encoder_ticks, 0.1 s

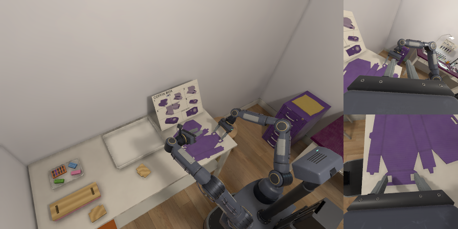R joints 20 38 29 76 -6 66 100, 561 -155 36, 5 54 -84, 100 -9 0, 73. L joints 2 32 -2 54 59 95 113, 555 114 309, 1 -98 -20, -93 -8 37, 30. Torso joints 290. Base. Camera 93 715 1319, 50 -41 -76, -61 -79 3
2275,2485,2380,2911,1985,2796,3185,73,2076,2415,2028,2668,2721,3125,3331,30,290,0,0,2048

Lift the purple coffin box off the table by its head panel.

2279,2496,2375,2933,1984,2760,3176,73,2076,2415,2028,2668,2721,3125,3331,30,290,0,0,2048
